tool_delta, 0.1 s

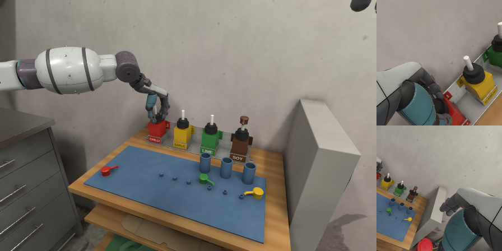R 175 -37 208, 0 100 0, 46 0 89, 119, tips 21 -14 152, 30 130 154, 6 130 155. L -123 353 794, 0 100 0, -60 0 -80, 36, tips 28 -29 153, 30 -84 154, 5 -88 155. Camera 472, 1 44 90, 100 -2 0

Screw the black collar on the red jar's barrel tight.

R501500500500500500500t500500500i500500500 L498500500500500506485t487478493i500511497m502511496
